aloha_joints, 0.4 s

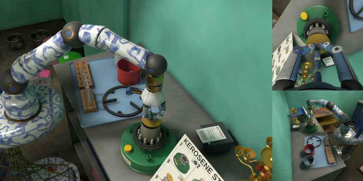R joints 3 48 -48 64 34 81 -78, 569 -259 230, 1 -1 -100, 84 55 0, 8, tips 0 -9 146, 10 6 146, -13 7 147. Torso joints 572. Base. Camera 284 -960 1052, 22 70 -68, 96 -26 4
[0.054, 0.835, -0.835, 1.112, 0.590, 1.411, -1.369, 0.06, 0.000, -0.009, 0.146, 0.010, 0.006, 0.146, -0.013, 0.007, 0.147, 0.572, 0.000, 0.000, 0.000]

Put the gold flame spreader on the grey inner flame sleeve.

[0.030, 0.846, -0.864, 1.145, 0.611, 1.385, -1.390, 0.00, 0.000, -0.004, 0.144, -0.001, 0.004, 0.141, 0.002, 0.000, 0.139, 0.572, 0.000, 0.000, 0.000]
